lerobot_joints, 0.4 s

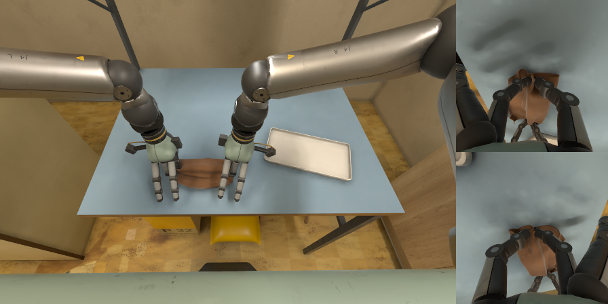R joints 102 19 -114 108 -59 10 7, 448 -18 20, -8 16 -98, -98 14 10, 3, tips 0 -12 145, 23 102 129, 0 9 148, -23 103 129. L joints 106 39 -120 115 -61 11 -17, 446 157 20, -10 -15 -98, 100 -2 -10, 2, tips 0 12 145, 23 -102 129, 0 -7 148, -23 -103 129. Torso joints 676. Base. Camera 126 0 572, 57 -1 -82, -1 -100 0
{"right_j1.pos": 102.1, "right_j2.pos": 19.4, "right_j3.pos": -113.6, "right_j4.pos": 108.0, "right_j5.pos": -59.2, "right_j6.pos": 9.7, "right_j7.pos": 6.8, "right_grip.pos": 3, "right_thumb_x.pos": 0.0, "right_thumb_y.pos": -11.6, "right_thumb_z.pos": 144.8, "right_index_x.pos": 23.0, "right_index_y.pos": 102.3, "right_index_z.pos": 128.9, "right_middle_x.pos": 0.0, "right_middle_y.pos": 9.3, "right_middle_z.pos": 148.3, "right_ring_x.pos": -23.0, "right_ring_y.pos": 102.7, "right_ring_z.pos": 128.7, "left_j1.pos": 105.9, "left_j2.pos": 39.4, "left_j3.pos": -119.6, "left_j4.pos": 115.2, "left_j5.pos": -60.9, "left_j6.pos": 10.6, "left_j7.pos": -16.6, "left_grip.pos": 1, "left_thumb_x.pos": 0.0, "left_thumb_y.pos": 12.4, "left_thumb_z.pos": 144.6, "left_index_x.pos": 23.0, "left_index_y.pos": -102.4, "left_index_z.pos": 129.0, "left_middle_x.pos": 0.0, "left_middle_y.pos": -7.0, "left_middle_z.pos": 147.6, "left_ring_x.pos": -23.0, "left_ring_y.pos": -102.6, "left_ring_z.pos": 129.1, "t1.pos": 676.3, "forward.pos": 0.0, "left.pos": 0.0, "turn_left.pos": 0.0}

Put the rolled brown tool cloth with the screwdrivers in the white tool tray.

{"right_j1.pos": 101.9, "right_j2.pos": 19.3, "right_j3.pos": -113.7, "right_j4.pos": 107.8, "right_j5.pos": -59.2, "right_j6.pos": 10.0, "right_j7.pos": 6.7, "right_grip.pos": 0, "right_thumb_x.pos": 0.0, "right_thumb_y.pos": 14.3, "right_thumb_z.pos": 130.4, "right_index_x.pos": 23.0, "right_index_y.pos": 96.5, "right_index_z.pos": 134.0, "right_middle_x.pos": 0.0, "right_middle_y.pos": -29.7, "right_middle_z.pos": 120.5, "right_ring_x.pos": -23.0, "right_ring_y.pos": 96.2, "right_ring_z.pos": 134.1, "left_j1.pos": 105.6, "left_j2.pos": 39.2, "left_j3.pos": -119.8, "left_j4.pos": 114.8, "left_j5.pos": -60.9, "left_j6.pos": 10.8, "left_j7.pos": -16.7, "left_grip.pos": 0, "left_thumb_x.pos": 0.0, "left_thumb_y.pos": -14.7, "left_thumb_z.pos": 129.6, "left_index_x.pos": 23.0, "left_index_y.pos": -93.8, "left_index_z.pos": 136.3, "left_middle_x.pos": 0.0, "left_middle_y.pos": 32.4, "left_middle_z.pos": 118.4, "left_ring_x.pos": -23.0, "left_ring_y.pos": -93.7, "left_ring_z.pos": 136.7, "t1.pos": 675.7, "forward.pos": 0.0, "left.pos": -0.1, "turn_left.pos": 0.0}
